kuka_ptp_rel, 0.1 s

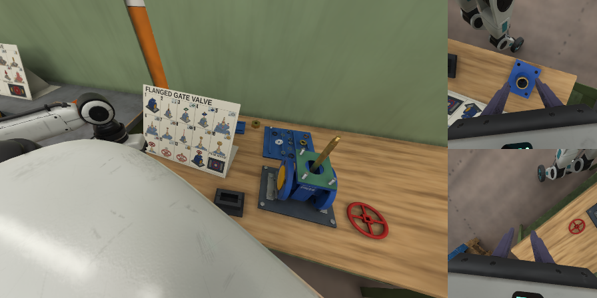R joints -8 125 0 72 125 -92 9, 381 -588 1128, 0 0 -100, 40 92 0, 45. L joints 99 130 -108 137 84 -91 57, 147 447 876, -8 -9 -99, -76 65 0, 70. Torso joints 365. Base. Head 40 49. Camera 130 50 1331, 50 43 -75, 64 -76 0

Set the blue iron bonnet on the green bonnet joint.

L: PTP_REL {A1 -0.33, A2 -0.49, A3 -1.76, A4 -0.37, A5 -1.20, A6 1.64, A7 0.25}
